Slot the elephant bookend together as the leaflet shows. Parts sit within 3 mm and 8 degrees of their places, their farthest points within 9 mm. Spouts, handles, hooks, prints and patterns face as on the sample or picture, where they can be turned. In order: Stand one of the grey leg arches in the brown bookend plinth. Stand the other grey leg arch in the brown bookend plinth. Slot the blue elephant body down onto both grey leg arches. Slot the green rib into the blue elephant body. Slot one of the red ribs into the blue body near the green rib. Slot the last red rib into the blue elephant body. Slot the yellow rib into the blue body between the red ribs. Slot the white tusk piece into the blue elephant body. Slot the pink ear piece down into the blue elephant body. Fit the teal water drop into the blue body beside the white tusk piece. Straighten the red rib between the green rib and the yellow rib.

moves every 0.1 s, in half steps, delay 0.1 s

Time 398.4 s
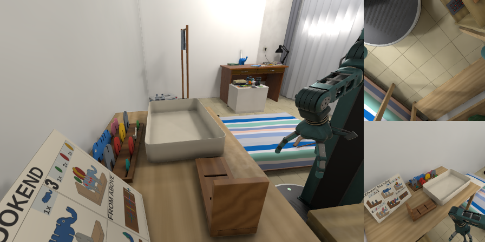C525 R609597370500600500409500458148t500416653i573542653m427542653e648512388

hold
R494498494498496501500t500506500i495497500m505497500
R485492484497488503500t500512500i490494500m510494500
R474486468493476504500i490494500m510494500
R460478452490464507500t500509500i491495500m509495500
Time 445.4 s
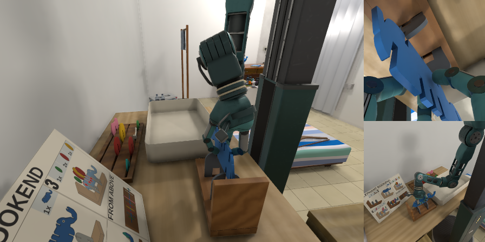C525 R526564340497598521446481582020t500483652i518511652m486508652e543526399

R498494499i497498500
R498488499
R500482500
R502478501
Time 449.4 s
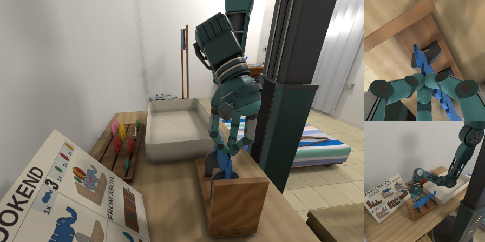C525 R526554328500600499445500584000t500492652i507504653m494504652e541525397

R497490532t500504498
R497494553
R497500566m504498498
R496500570
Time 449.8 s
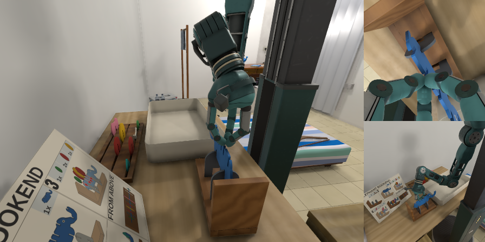C525 R525553338500600499445501584000t500492652i507504652m494504652e544527404

R495502560
R496504543t500503498
R497510526
R500516513
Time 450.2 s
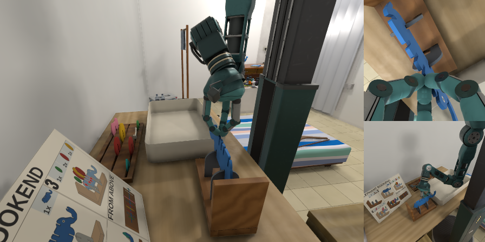C525 R525554348500600499445501584000t500492652i507504652m494504652e547527411

R501520504
R502524501
R502524499t500507497i493496496m506496497
R500522500
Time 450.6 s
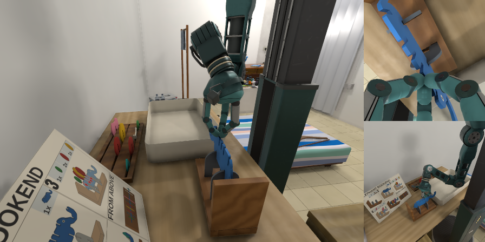C525 R525556348499600498445501584000t500491652i507504652m495503650e548527413

Rt500508497i492495496m506496498
R498516499t500509496i491495495m508495497
R500514500t500510496i490494494m509495497
R500514500t500511495i488493493m510494496
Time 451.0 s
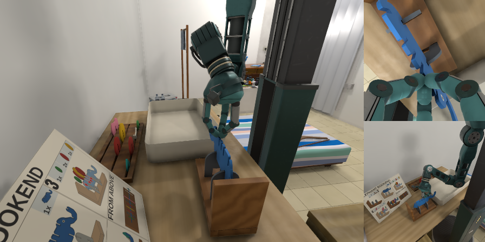C525 R525556348500600499445501583000t500492653i507504652m495503650e548528413

Rt500512495i487493493m512493495
Rt500513494i486492492m513493494
Rt500514493i485491491m514492493
R499510498t500515492i484491490m515491492
R499498496t500516492i483490489m516491491
R500492479t500517491i482490488m517490490
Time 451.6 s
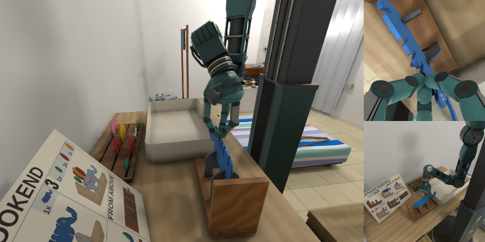C525 R525555348500600499445500583000t500493653i507504653m495503652e548528412

R501492454t500517490i481489487m518489488
R502494437t500518489i480489486m520489486
R502496432i480488485m521488485
R503500441t500519488i479488484m522487484
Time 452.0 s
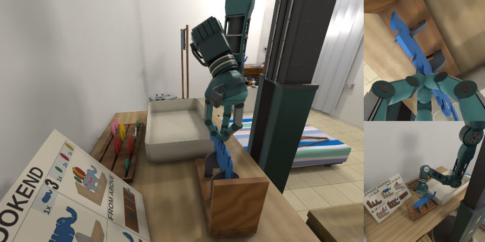C525 R525554338500600500445500584000t500493653i506504652m495503652e543527403

R503502455t500520488i478487483m523487483
R502508472t500521487i477487482m524486482
R502514487i476486481m524486481
R502516493t500515491i483490488m518490488
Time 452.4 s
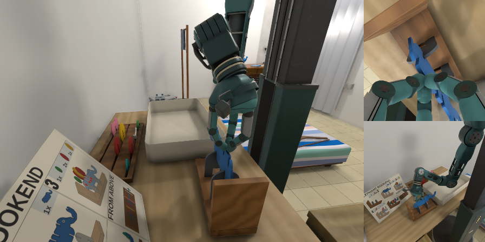C525 R526555330500600499445501584000t500494653i506504652m495503652e542526398

R501520491t500508495i491495494m509495494
R501522491t500503498i497498498m504498498
R501522496t500511494i486492491m514492491
R499520498t500520488i476486481m524486482
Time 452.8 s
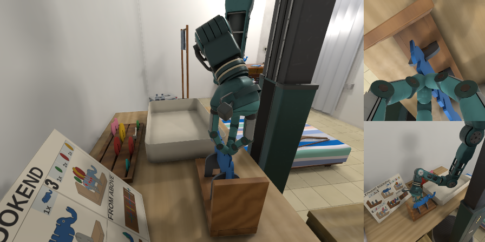C525 R526555328500600498445502584000t500493652i507504653m494503652e542525398

R500516500t500524485i471484476m528484477
R500514500
Rm528484477
Rt500524485m529483477
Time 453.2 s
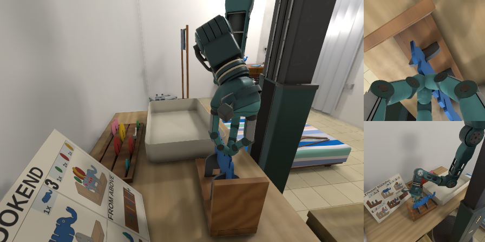C525 R526555328500600498445501584000t500494652i506503652m495503651e542525397

hold
hold
R499502504
R500492513
R498492534
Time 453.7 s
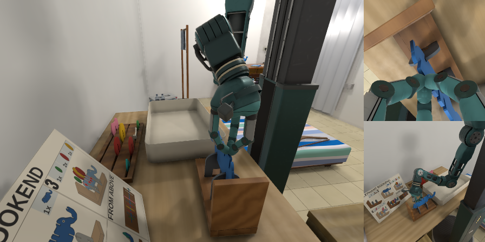C525 R526555329500600499445501584000t500494653i506503652m495503652e542525398

R496494556
R496496570
R498498568
R497502551
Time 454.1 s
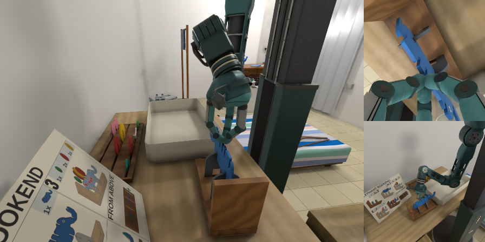C525 R525554343500600499445501584000t500494653i506503652m495503652e545527407

R497506532
R499512517t500519488i479488484m522487483
R500516508t500512493i486492491m514492491
R500516508t500505497i495497497m506497497
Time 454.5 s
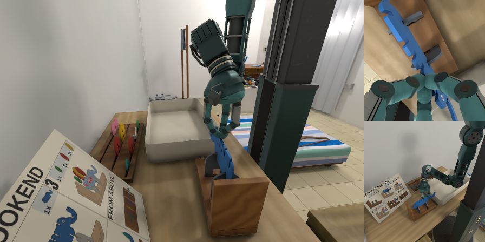C525 R525555346500600498445501583000t500494652i507504652m495503652e547527411

R499520511t500512493i486492490m515491490
R498520507t500521487i476486481m525486481
R499522502t500524484i472484476m528484476
Rt500524485i473484478m528484477
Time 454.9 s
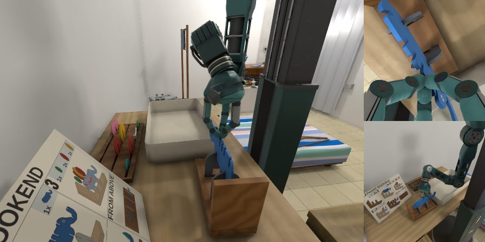C525 R525555347500600498445502583000t500494652i506503652m495503651e548527412

R499520504
Rt500524485m528484477
Ri473484477
R499516504
R499514504
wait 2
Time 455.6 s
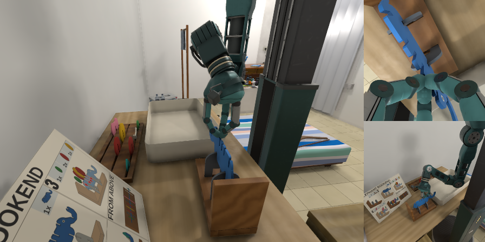C525 R525555347500600498445502583000t500494652i506503651m495503651e548528412

R500502500
R501494491
R500492466
R502494445
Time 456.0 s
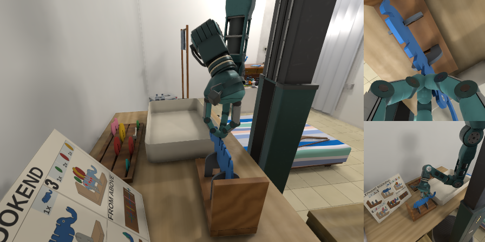C525 R525554344500600499445501584000t500494652i506503652m495503652e546527409

R503496434
R503498436
R503502449
R502504466
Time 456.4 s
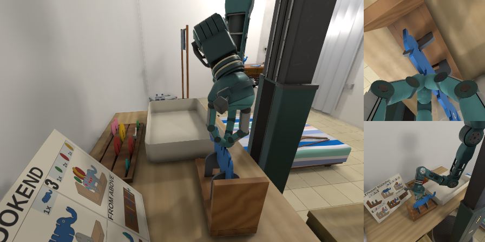C525 R526554331500600500445500584000t500494652i506503652m495503652e542526399

R501510483t500519489i479488485m522487484
R501516496t500512493i487492491m514492491
R502518499t500505497i495497497m506497497
R502522499t500507496i492496495m509495495
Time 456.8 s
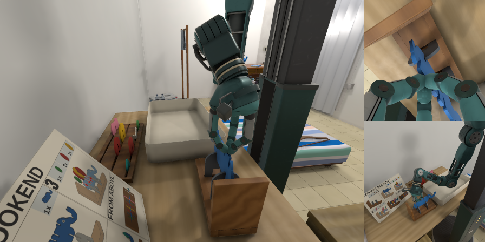C525 R526555329500600498445501584000t500494652i507504652m495503652e542525398

R501524498t500516491i481489487m519489487
R498524494t500523485i472484477m528484477
R499524496t500524485i472484477
R501524502
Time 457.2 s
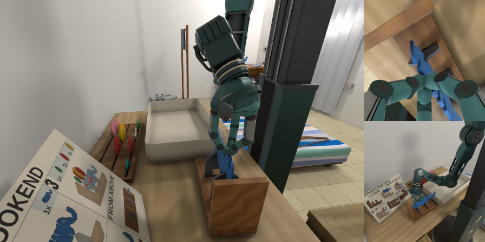C525 R526555328500600498445502583000t500494651i506503651m495503651e542525398

Rm529483478
hold
R501518502
R499514502
R498514501
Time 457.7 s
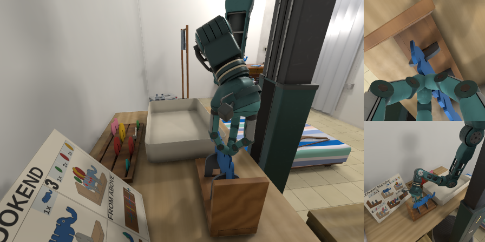C525 R526555328500600498445501584000t500494652i506503652m495503652e542525398

Rm529484477
R501514502
hold
R501512502
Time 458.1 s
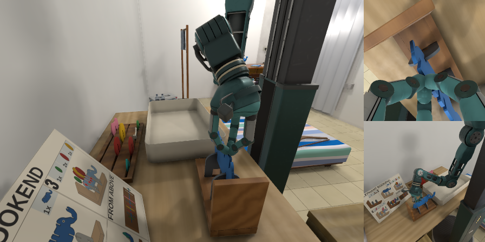C525 R526555328500600498445501584000t500494652i506503652m495503652e542525397

R499502504
R500494513
R498492534
R496492556
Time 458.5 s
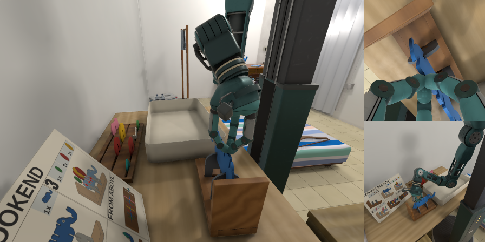C525 R525554332500600499445500584000t500494652i506503652m495503652e542526399

R496496568
R495500566
R497502551
R500506534
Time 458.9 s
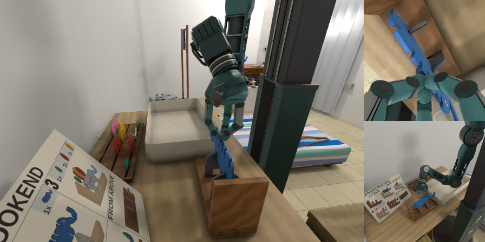C525 R525554345500600499445501584000t500494652i506503652m495503652e546527409

R499512517
R499518509t500519489i479488484m522487483
R500518508t500512493i487492491m515492490
R501522510t500519489i478488484m523487483
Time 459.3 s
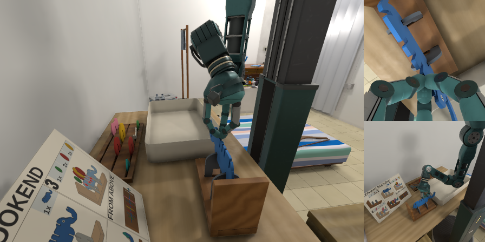C525 R525555347499600498445502583000t500494652i506504652m495503652e547527412

R499524509t500524484i473484477m528484476
R497524505t500524485m528484477
R499526504t500520488i477487483m524486482
R502526506t500521488i476486482m525486482
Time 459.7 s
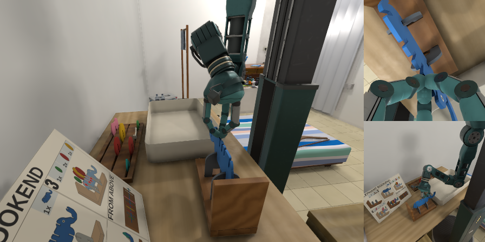C525 R525555347499600497445502583000t500494652i506504652m495503652e548527412

Ri475486481m526485480
R500524506t500522487i474485480
R499520504t500523486i474485479m527484479
R499514504i473484478m528484478
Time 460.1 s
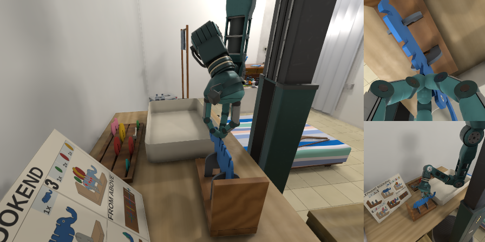C525 R525555347499600497445502583000t500494652i506503652m495503652e548528412

Rt500524485i472484477m529483477
hold
hold
R500504500
R501494491
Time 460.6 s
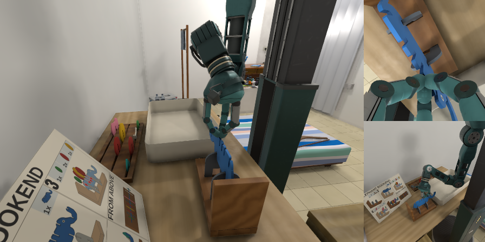C525 R525555347500600498445501584000t500494652i506503652m495503652e548528412

R502492466
R501494443m529483476
R503498434
R503498436
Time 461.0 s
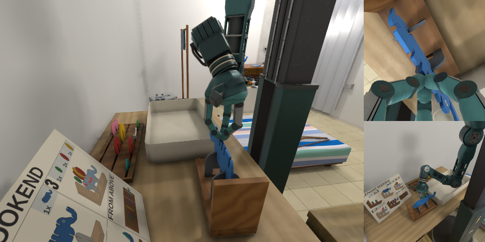C525 R525554339500600500445500584000t500494652i506503652m495503652e544527404

R503500449
R502504466
R501512483
R501518496t500519489i479488484m523487483
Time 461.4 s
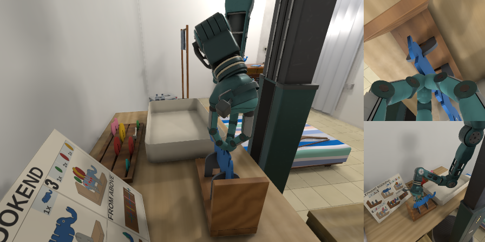C525 R526555329500600500445500584000t500494652i506503652m495503652e542525398

R501520502t500512493i487492491m515492490
R501526504t500519488i478488483m523487482
R500528500t500524484i473484477m528484476
R499530496
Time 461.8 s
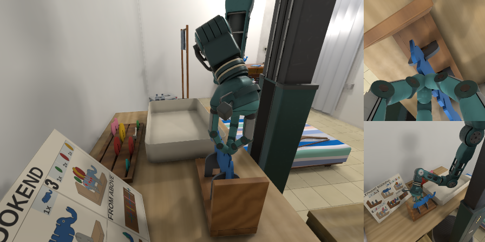C525 R526555329499600498445502583000t500494652i506504652m495503652e542525398

Rt500524485i472484477m529483477
R501528504
hold
hold
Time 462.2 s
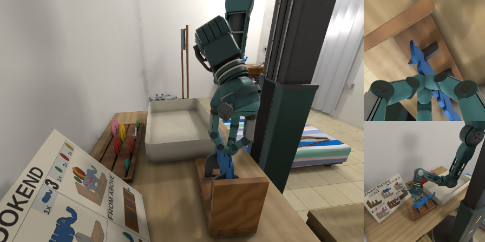C525 R526555328499600497445502583000t500494652i506503652m495503651e542525398

R499522504
R499514502
hold
R499514502
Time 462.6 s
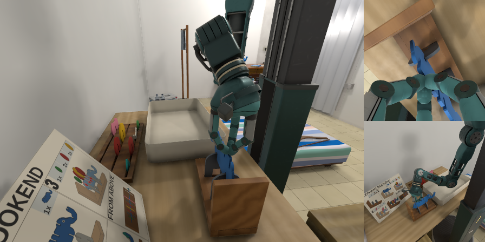C525 R526555328500600498445501584000t500494652i506503652m495503652e542525398

hold
hold
R500502506
R498494513
R498492534
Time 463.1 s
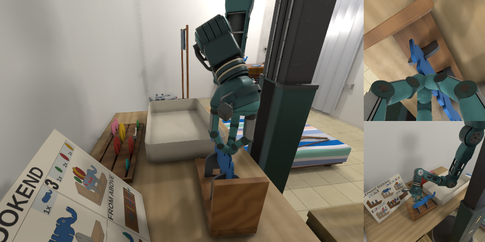C525 R525554330500600499445501584000t500494652i506503652m495503652e542526398

R496494556m529483476
R497496566
R497498566
R497502551
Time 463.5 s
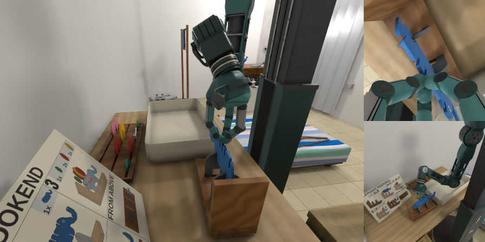C525 R525554342500600499445501584000t500494652i506503652m495503652e545527407

R497506532
R498514515t500522486i475486480m526485479
R500520508t500515491i483490488m518489487
R500520508t500508495i491495494m510494493
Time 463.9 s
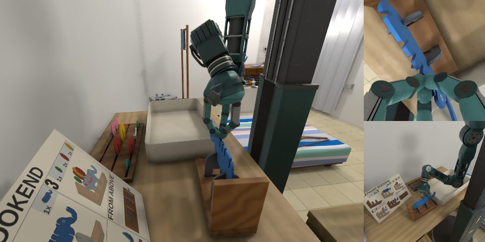C525 R525555346500600498445501583000t500494652i506504652m495503652e547527411

R502524512t500515491i482490487m519489487
R499526511t500523485i473484477m528484477
R498528507t500524485
R499528504
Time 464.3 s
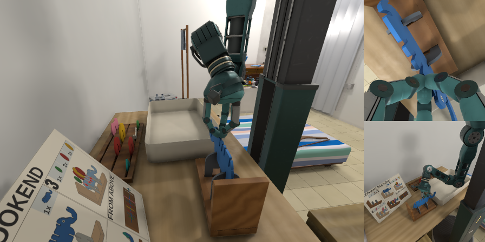C525 R525555347499600497445502583000t500494652i506503651m495503651e548527412

R502528506
Rm529483477
hold
R499520504
R499514502
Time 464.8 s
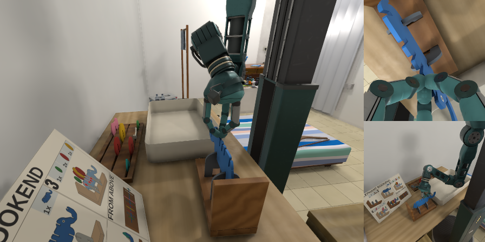C525 R525555347499600497445502583000t500494652i506503651m495503651e548528412

Ri473484478
R501514502t500524485
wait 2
R501518504
R501522504
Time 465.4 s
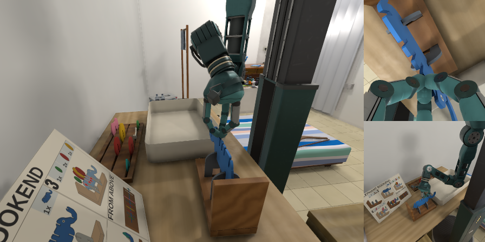C525 R525555347500600498445501584000t500494652i506503652m495503652e548528412

R500524506
R500524508
R501524510
R501522510
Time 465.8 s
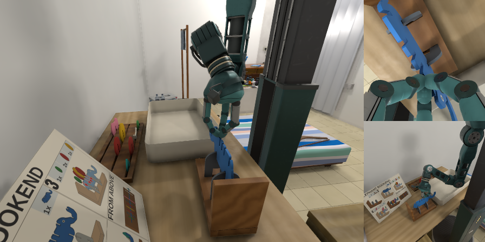C525 R525555348499600497445502583000t500494652i506503652m495503652e548528413

R498514507
R497506505
R498504501
R499504498
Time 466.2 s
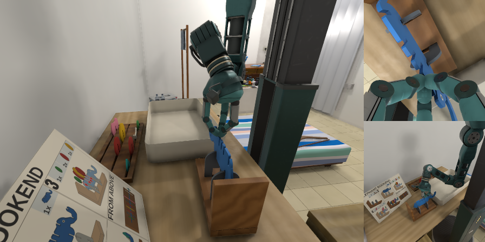C525 R524555348500600499445501584000t500494652i506503652m495503652e548528412

R500504494
R501504491
R500504487
R500504487
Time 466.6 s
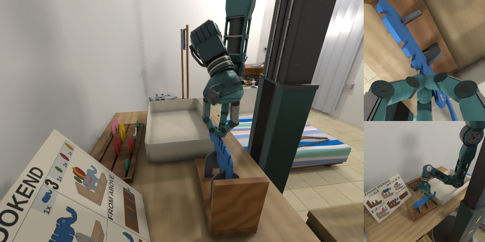C525 R525555347500600499445501584000t500494652i506503652m495503652e547528411

hold
hold
hold
R500496494
R501488483
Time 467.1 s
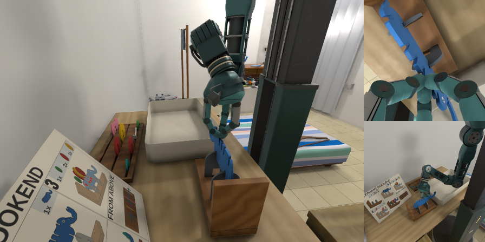C525 R525555346500600499445500584000t500494652i506503652m495503652e547527410

R502488464
R502496451t500519489i479488484m523487483
R502506460t500512493i487492491m515492490
R503512474t500505497i495497497m506496496
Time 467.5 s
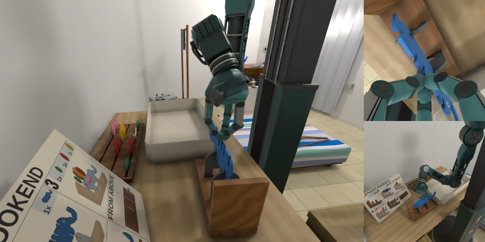C525 R525554338500600500445500583000t500494653i506504652m495503652e544527404

R501514489t500503498i497498498m504498498
R502512499i497498498m504498498
R501512498
R500512494t500504498
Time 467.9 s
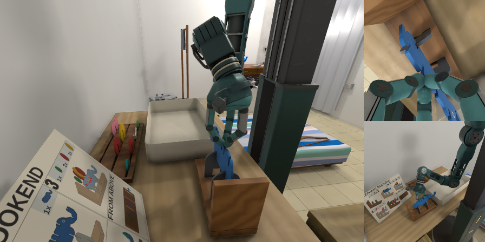C525 R525555336500600499445501584000t500492653i507504652m494503652e544526403

R498510488m503498499
R500510487
Rt500503498
hold
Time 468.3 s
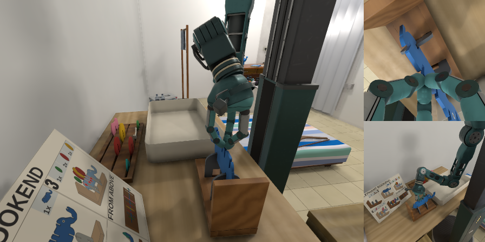C525 R525555334500600499445501584000t500492653i507504652m494503652e543526402

Rm503498499
Ri497498498
Rt500503498m502499499
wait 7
Rt500502498
hold
hold
hold
Rm501499500
hold
hold
hold
hold
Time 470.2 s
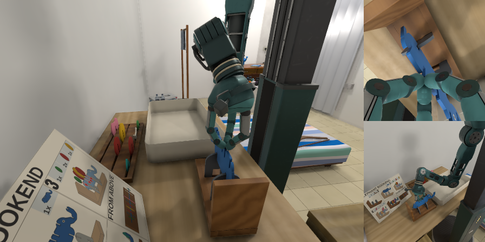C525 R525556334500600499445501584000t500491651i508505652m495503651e543526402

Ri497499498
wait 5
Rt500502499
hold
hold
Rm500500499
hold
hold
Ri498499499m501500501
R499500504t500510495i489493493m510494495
R498490507t500519489i478487484m521488486
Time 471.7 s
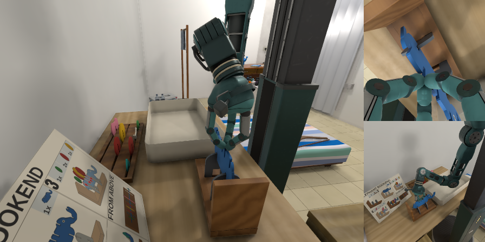C525 R525555334500600499445500584000t500492651i507504651m494503651e543526402

R498484521t500523486i473484478m526485479
R498486549t500523486m527485478
R497496572t500498502i501500502m498501503
R495500581t500500502i500500502m500500503
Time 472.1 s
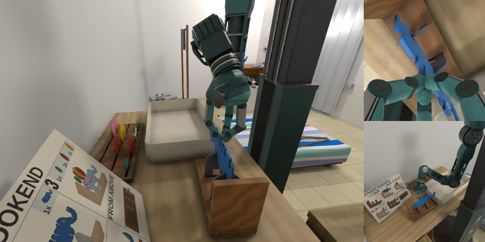C525 R525553343500600499445501584000t500493651i506504651m494503651e546527408

R495502573t500501501i499499501m501500502
R497508551t500503498i496497497m504498497
R499512525t500505497i494497497m504498497
R500510508
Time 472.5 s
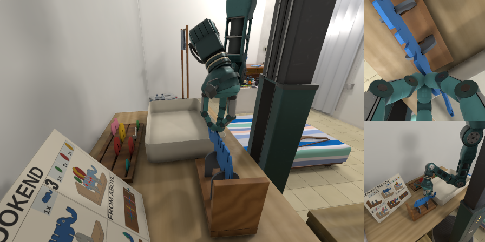C525 R524554354500600499445501584000t500492653i507504653m494503652e550528416

hold
R500500500500500500500t500504498
Ri495497497
hold
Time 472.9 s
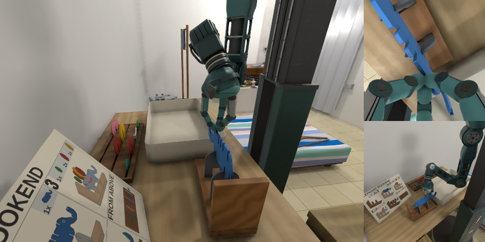C525 R524554355500600499445501584000t500492653i507504653m494503652e551528416

hold
Rm503498498
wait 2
R497502490t500503498
R497502482502500499500
R496506480
